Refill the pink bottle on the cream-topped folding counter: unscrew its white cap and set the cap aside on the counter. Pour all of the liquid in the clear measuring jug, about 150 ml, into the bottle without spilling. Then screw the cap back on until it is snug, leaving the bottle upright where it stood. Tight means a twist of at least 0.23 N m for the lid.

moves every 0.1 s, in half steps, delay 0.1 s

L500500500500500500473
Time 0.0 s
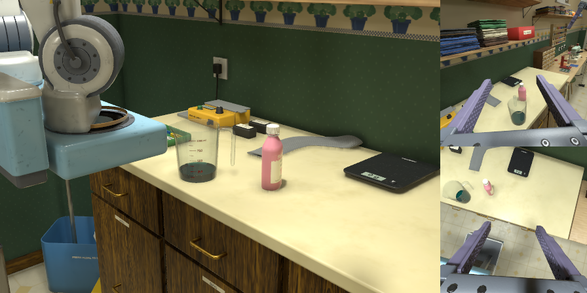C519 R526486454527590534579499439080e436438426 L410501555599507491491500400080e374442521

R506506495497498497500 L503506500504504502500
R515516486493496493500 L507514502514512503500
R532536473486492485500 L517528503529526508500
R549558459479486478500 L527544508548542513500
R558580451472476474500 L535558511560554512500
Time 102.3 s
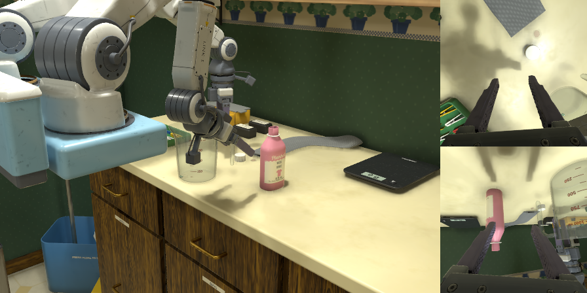C519 R511590523548557567425487565073e487481491 L502603588500600500526500403052e453502548

R539518504501526472500 L542512466
R539520518502514482500 L532510473
R533520524 L520506484
R528516521500502497500
R519510515 L503500497
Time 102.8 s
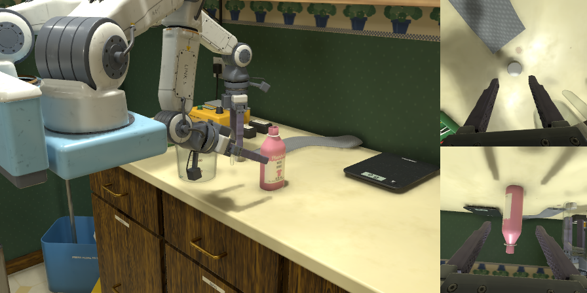C519 R520594523569545556437500578080e481493499 L511606581500600500526500403052e458508544

hold
hold
hold
R500500500
hold
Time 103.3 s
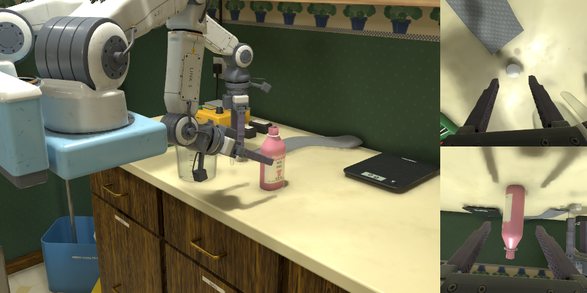C519 R522596525569545556437500578080e482494499 L512606580500600500526500403052e458508544

R503502503 L501502501
R510506507 L504508502
R521514516 L504516502
R532520525 L506526500
R541526532500502500500 L507532502
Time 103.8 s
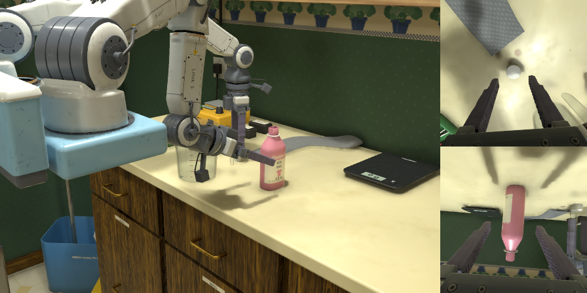C519 R524597526569545556437500578080e483495499 L512607581500600500526500403052e458510544

R547530538 L506538500
R548532540 L504538502
R544528535 L503534500
R536522527 L500528500
R523514519 L500520500
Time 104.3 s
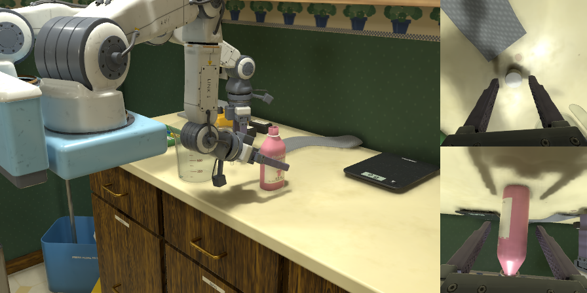C519 R534603534570545555438500578080e489501498 L513615581500600500526500403052e459519544

R512508510 L500512500
hold
L500502500
hold
R500500500500500500494 L500500500500500500494
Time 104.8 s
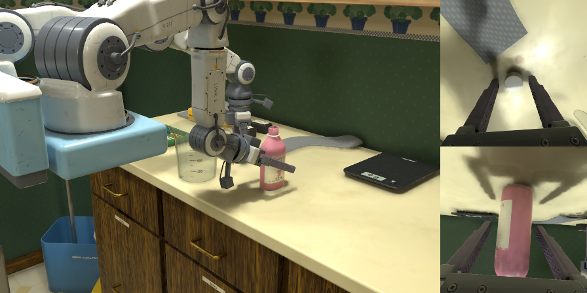C519 R537605537570545555438500578080e490503498 L513618581500600500526500403052e459522544

hold
L500500500500500500494
R500500500500500500494
L499500499500500500494
R500500500500500500494
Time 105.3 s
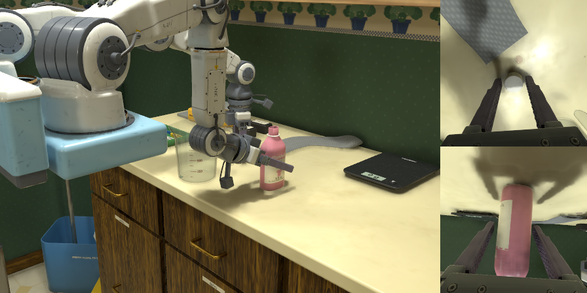C519 R537605537570545555438500578068e490503498 L513618581500600500526500403042e459522544

L500498500500500500494
R500500500500500500494
L500500500500500500494
R500498500500500500494
hold
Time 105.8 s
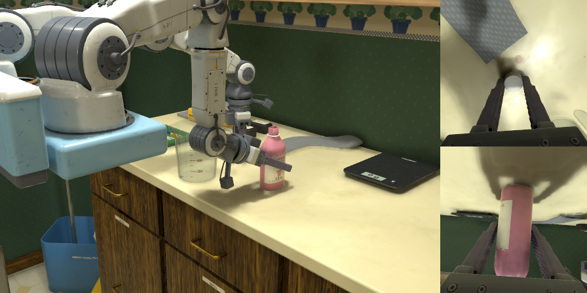C519 R537605537570545555438500578056e490503498 L513618581500600500526500403031e459522544

R500498500500500500494
hold
R500500500500500500494
hold
hold
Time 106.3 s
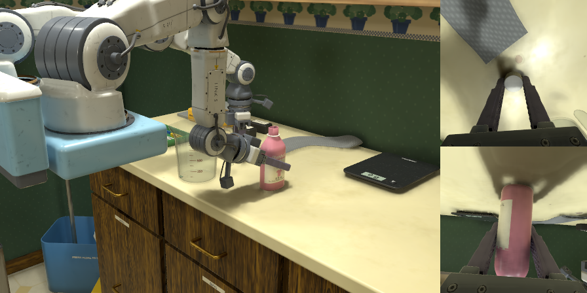C519 R537605537570545555438500578047e490503498 L513618581500600500526500403031e459522544

L500494500
L500482500
R499500501500496500500 L504462496501500499500
R499498501500492500500 L510442490501502499500
R497496503500488500500 L522422482503506497500
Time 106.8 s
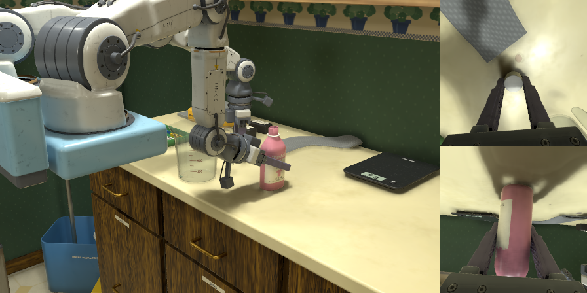C519 R537605537570545556437500578047e491503497 L513615581500600500526500403031e459519544

R497496503500482500500 L532406473503508497500
R496494504501478499500 L541398464503510494500
R496496504501474499500 L547398456503512494500
R494496505500472500500 L550402448503514494500
R494498505500472500500 L551404444504514493500
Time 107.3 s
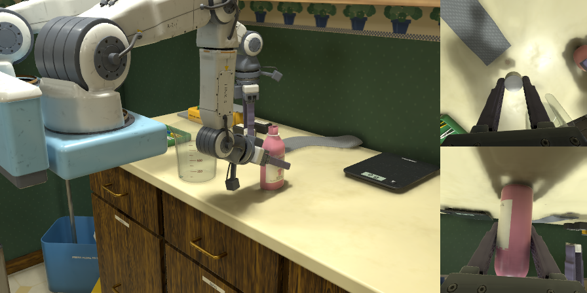C519 R536605538561545565427500569047e496503494 L521595574504600502520502402031e460503538

R494498503500472500500 L551410435503516492500
R494498503500474500500 L549418426502516493500
R494500503500474500500 L541432415500518497500
R496500504500476500500 L533446403500520500500
R496502504500478500500 L519468394498520504500
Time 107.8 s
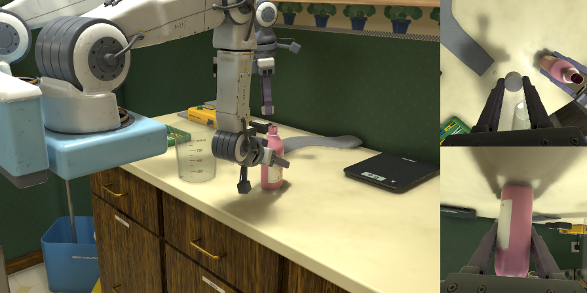C519 R535605539546545576414500552047e504502488 L532576559509600504508503400031e461491529

R496502501500484500500 L503488390497520511500
R497502500500490500500 L492506401495518513500
L487516419495514513500
L486520444495510510500
L491518470
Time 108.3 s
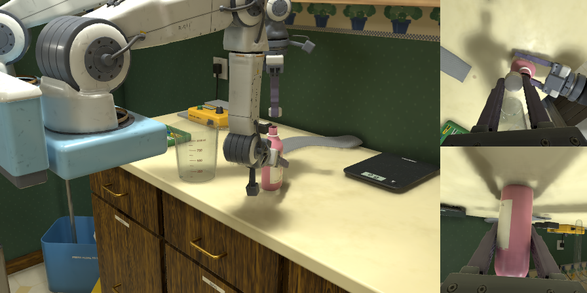C519 R534605539537545581409500542047e508503484 L533573537503600501493501400031e463487518

L495512489
hold
hold
L501498499
hold
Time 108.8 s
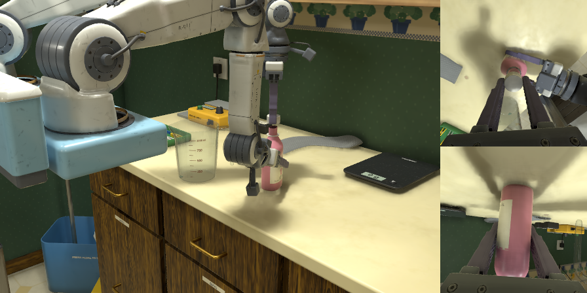C519 R534605539537545581409500542047e508503484 L531575533500600500491500400031e464487516

hold
hold
L499508499513500493500
L497516497523500487500
L496516496525500485500
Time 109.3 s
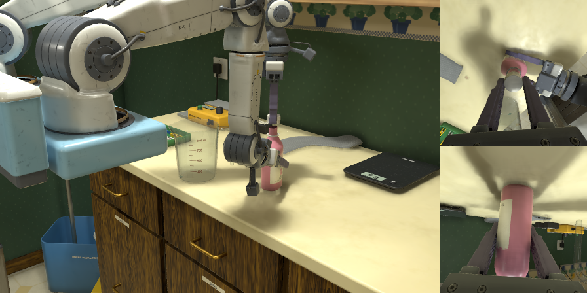C519 R534605539537545581409500542047e508503484 L531576533501600502491502400031e464486515

L499512499517500489500
L501508501
L503504503
L501502504499500501500
L501502504494500503500
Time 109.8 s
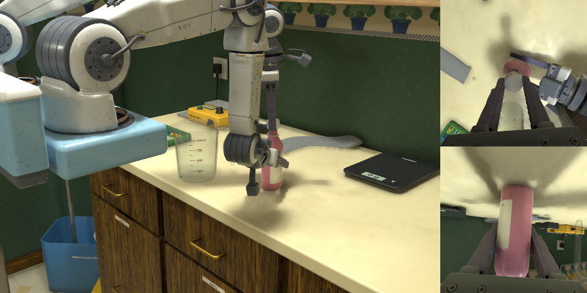C519 R534605539537545581409500542047e508503484 L531578533508599514491514401031e462481511

L500504503488500508500
L501504501481500512500
L500504500481500512500
L500504500486500508500
L499502499
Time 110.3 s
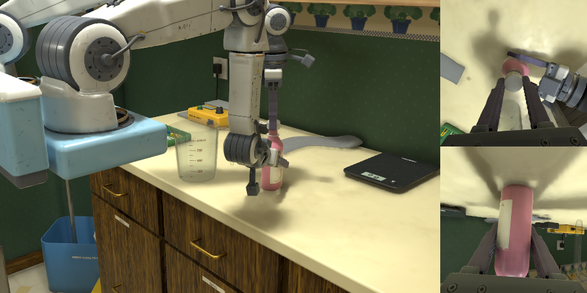C519 R534605539537545581409500542047e508503484 L531579533502600504491504401031e464487515

L500500497496500501500
hold
L500500500
hold
L500502500
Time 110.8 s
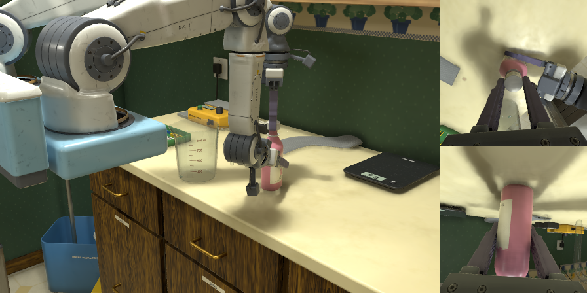C519 R534605539537545581409500542047e508503484 L531579533500600500491500400031e465489516

L500506500
L500512500
L500512500
L500512500500504500500
L500506500500524500500
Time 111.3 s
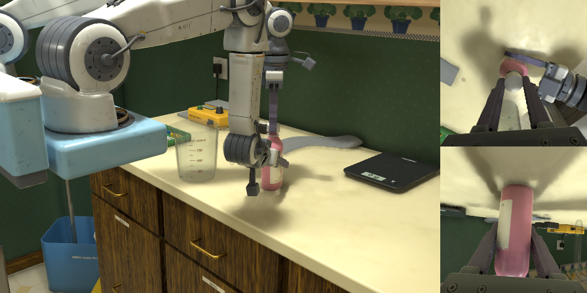C519 R534605539537545581409500542047e508503484 L531581533500600500491500400031e465490516

L500506500501550499500
L500506500500582500500
L500506500500606500500
L500506500500620500500
L500504500500626500500
